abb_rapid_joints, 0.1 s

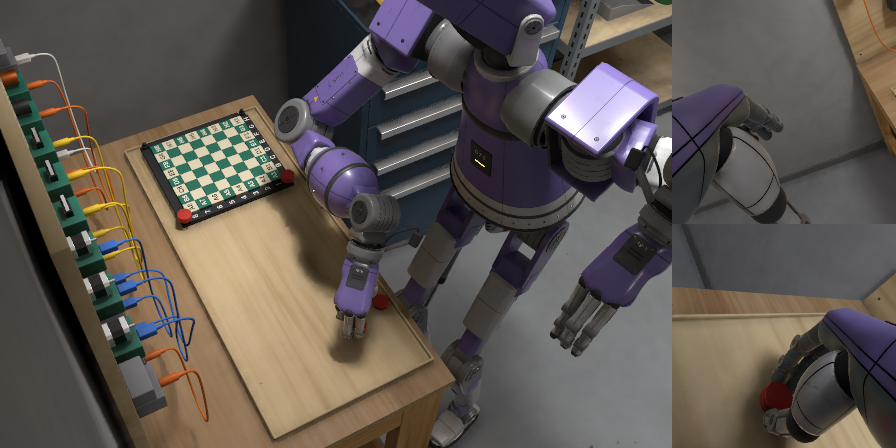R joints 54 27 -73 120 15 -77 51, 372 39 40, 2 1 -100, 86 51 3, 23, tips 15 27 124, 23 65 125, 6 64 125, -10 42 57. L joints 84 108 -26 124 106 -85 24, 301 384 433, 0 0 -100, -100 0 0, 96, tips 15 12 123, 21 -106 124, 4 -106 125, -13 -107 122. Torso joints 497. Base. Camera 914 570 1260, -42 -47 -77, -76 65 2
T_ROB_R: MoveAbsJ [54.1,26.9,-73.4,120.0,14.9,-76.9,50.7], vmax, fine, tool0;
T_ROB_R: g_MoveTo 23.1;
T_ROB_R: Set_thumb [14.7,26.7,124.1];
T_ROB_R: Set_index [23.4,65.3,124.9];
T_ROB_R: Set_middle [6.1,64.2,125.3];
T_ROB_R: Set_ring [-9.9,42.0,56.6];
T_ROB_L: MoveAbsJ [83.8,108.1,-26.5,123.7,105.8,-85.4,24.5], vmax, fine, tool0;
T_ROB_L: g_MoveTo 96.0;
T_ROB_L: Set_thumb [15.0,12.0,123.1];
T_ROB_L: Set_index [21.1,-105.7,124.2];
T_ROB_L: Set_middle [4.0,-106.2,125.3];
T_ROB_L: Set_ring [-12.5,-106.9,121.5];
Set_torso [497.4];
Set_base [0.0,0.0,0.0];

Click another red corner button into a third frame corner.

T_ROB_R: MoveAbsJ [54.9,26.7,-72.6,121.4,16.2,-78.9,50.5], vmax, fine, tool0;
T_ROB_R: g_MoveTo 8.0;
T_ROB_R: Set_thumb [15.6,40.3,120.6];
T_ROB_R: Set_index [22.5,59.6,123.3];
T_ROB_R: Set_middle [6.0,58.3,123.0];
T_ROB_R: Set_ring [-9.9,42.5,56.1];
